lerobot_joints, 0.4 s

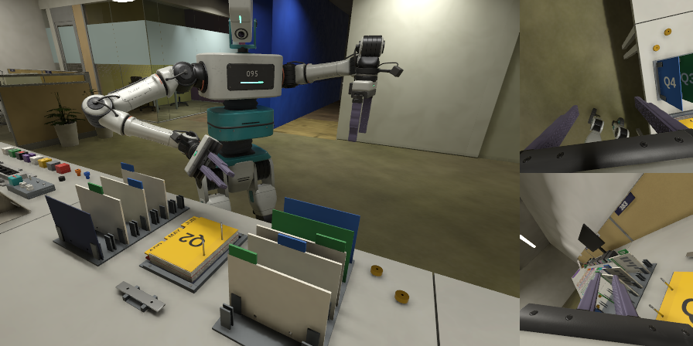R joints 24 72 -66 131 -44 -55 -18, 507 -266 225, 99 9 -13, -6 -56 -83, 27. L joints 101 36 -88 83 -82 100 -103, 520 200 301, 0 0 -100, 49 -87 0, 128. Torso joints 384. Base. Camera 1130 -510 512, -81 45 -38, 48 87 1
{"right_j1.pos": 23.6, "right_j2.pos": 72.4, "right_j3.pos": -65.9, "right_j4.pos": 131.4, "right_j5.pos": -43.5, "right_j6.pos": -55.0, "right_j7.pos": -18.2, "right_grip.pos": 21, "left_j1.pos": 100.7, "left_j2.pos": 35.9, "left_j3.pos": -87.7, "left_j4.pos": 83.2, "left_j5.pos": -82.4, "left_j6.pos": 99.5, "left_j7.pos": -102.7, "left_grip.pos": 100, "t1.pos": 384.2, "forward.pos": 0.0, "left.pos": 0.0, "turn_left.pos": 0.0}

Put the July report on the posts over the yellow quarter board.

{"right_j1.pos": 34.6, "right_j2.pos": 70.6, "right_j3.pos": -65.5, "right_j4.pos": 117.1, "right_j5.pos": -35.3, "right_j6.pos": -30.0, "right_j7.pos": -31.1, "right_grip.pos": 21, "left_j1.pos": 100.7, "left_j2.pos": 35.9, "left_j3.pos": -87.7, "left_j4.pos": 83.2, "left_j5.pos": -82.4, "left_j6.pos": 99.5, "left_j7.pos": -102.7, "left_grip.pos": 100, "t1.pos": 384.3, "forward.pos": -0.2, "left.pos": 0.1, "turn_left.pos": 0.0}
